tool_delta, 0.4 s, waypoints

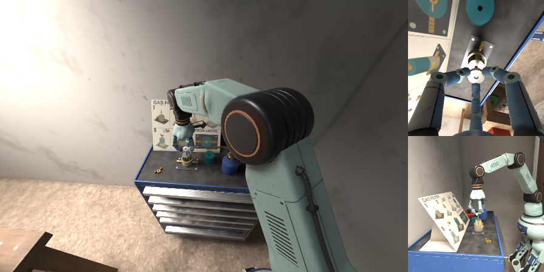R -87 465 458, -1 100 0, -21 0 -98, 26, tips 0 -20 146, 18 10 146, -19 11 146. Base. Camera 589, 0 65 76, 100 0 0

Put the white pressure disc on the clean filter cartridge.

R500500510500500500486t500508497i489494495m510495496 B500500500
